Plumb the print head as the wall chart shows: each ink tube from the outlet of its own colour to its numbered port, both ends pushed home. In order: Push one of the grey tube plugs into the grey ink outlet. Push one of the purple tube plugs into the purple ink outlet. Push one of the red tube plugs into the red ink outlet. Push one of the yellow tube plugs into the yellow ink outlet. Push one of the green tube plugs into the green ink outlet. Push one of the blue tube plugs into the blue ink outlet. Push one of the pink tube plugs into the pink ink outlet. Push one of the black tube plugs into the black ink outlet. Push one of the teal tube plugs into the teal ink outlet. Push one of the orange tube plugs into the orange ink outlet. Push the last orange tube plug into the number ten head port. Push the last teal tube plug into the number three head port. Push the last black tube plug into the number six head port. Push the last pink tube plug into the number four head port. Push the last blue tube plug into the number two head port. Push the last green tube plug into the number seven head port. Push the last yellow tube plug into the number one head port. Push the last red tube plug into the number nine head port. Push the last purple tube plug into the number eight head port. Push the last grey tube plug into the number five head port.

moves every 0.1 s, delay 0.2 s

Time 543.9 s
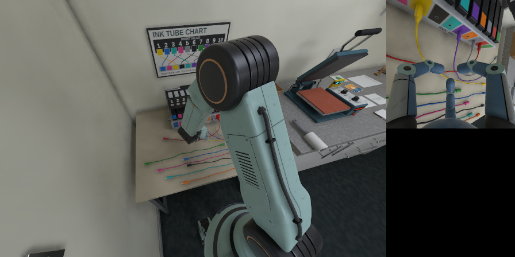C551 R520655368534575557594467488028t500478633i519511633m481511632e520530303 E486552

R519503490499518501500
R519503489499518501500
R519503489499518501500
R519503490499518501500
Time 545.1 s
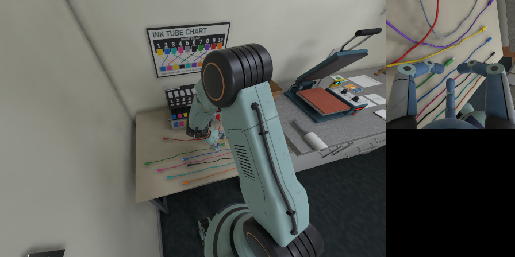C551 R543664355559579519564469429028t500478633i519511633m481511632e523536311 E486552

R504507499500502500500
R501503500
R500501500
hold
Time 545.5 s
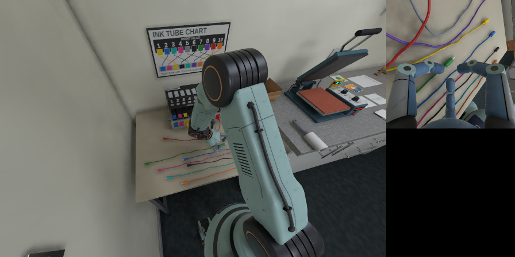C551 R544666355559579517562469428028t500478633i519511633m481511632e523538314 E486552

hold
R504505502t500501500i499499500m501500500
R508510504500501500500
R507512504
R505513503i499500500
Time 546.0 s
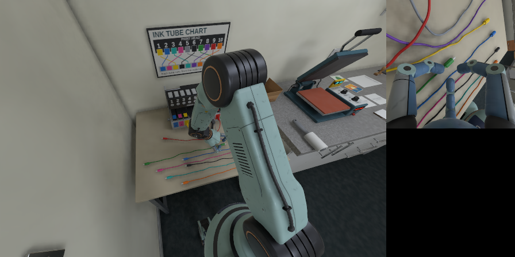C551 R545668356559579517562469428027t500479633i519511633m481511632e523540316 E486552

R503512501
R501509500
R500507500
R500507499m500499501
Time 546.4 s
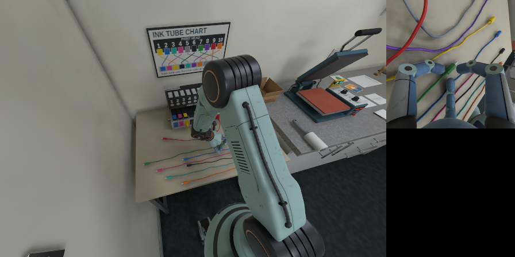C551 R547673357559579516561469427026t500479632i518510633m482511632e523544318 E486552

hold
Rt500499501
R501505500m498498502
Rm497497502
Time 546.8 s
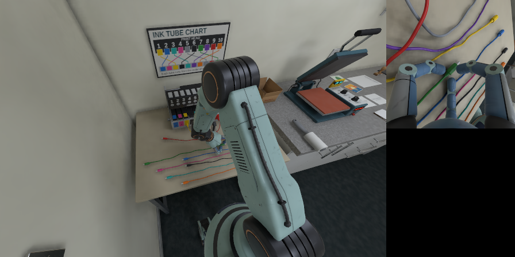C551 R547674357558579516561470427024t500481632i518510633m484512632e523544319 E486552

Rt500504501i496498500m502495501
Rm503496501
Rt500504501i496497500m503496500
Rt500504500i496497500m503495500
Rt500504500i496497500m503495500
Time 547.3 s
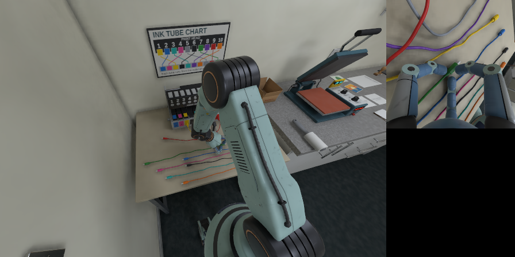C551 R546674357558580516561470427015t500485632i514508633m488510632e523544319 E486552

Rt500504500i495498500
Rt500504501i495498500m502495501
Rt500501501i499500500m500497501
Rt500503498i494497496m503495497
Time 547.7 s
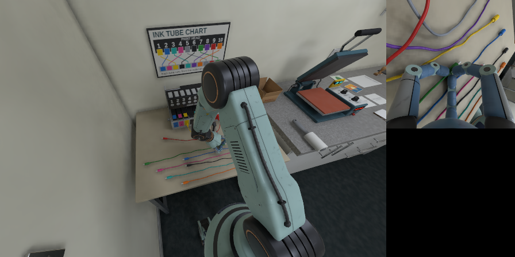C551 R546674357559579516561469427008t500489633i511506633m491509632e523544319 E486552

Rt500504497i493496496m504494496
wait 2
R502501501
R502497501
R501493501
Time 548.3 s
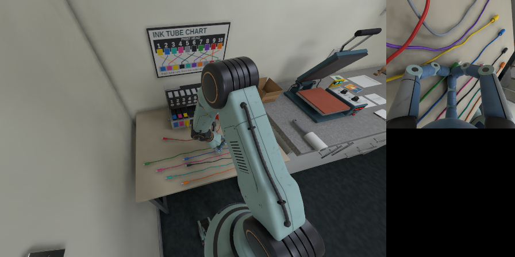C551 R547674357559579516561469427004t500489633i507504631m492507632e523544319 E486552

R500490500t500505497i497498498m504495497
R500486499i497498498m505495496
R500483500t500506496m505494496
R500483501
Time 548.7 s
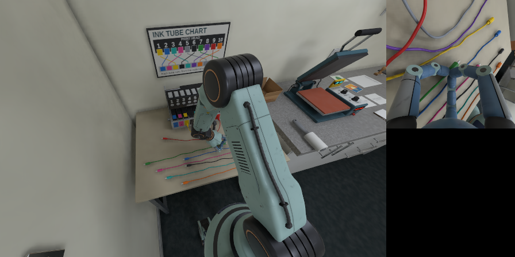C551 R547669356559579516561469427002t500489633i505503630m492507632e524541316 E486552

R500484500i497499498m505494496
R500491500
hold
R500500500
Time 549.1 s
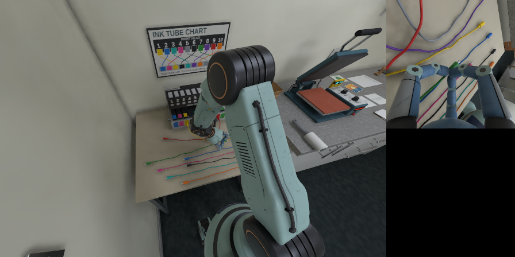C551 R547663357559579516561469427002t500489633i505502630m492507632e525536313 E486552

hold
R500499500
R501492501500498500500
R501485503500496500500
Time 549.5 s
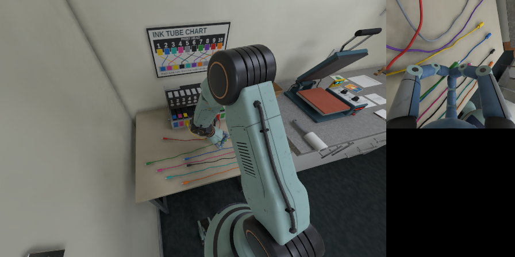C551 R547663357559579516561469427002t500489633i505502630m492507632e525536313 E486552

R502485505500492499500
R503488508500488499500
R505491512501485499500
R506494513501483499500
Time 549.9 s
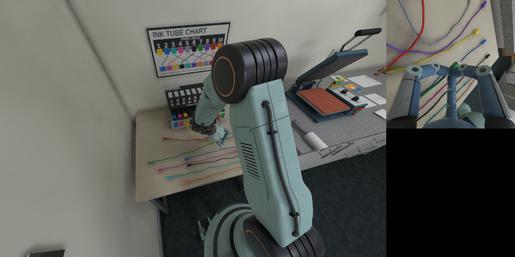C551 R548657359557578523569469435002t500489633i505502630m493507632e528532309 E486552

R506497514501482499500
R507500514500482500500
R506501515500481500500
R506502515501481499500t500507496i496498498m506494496
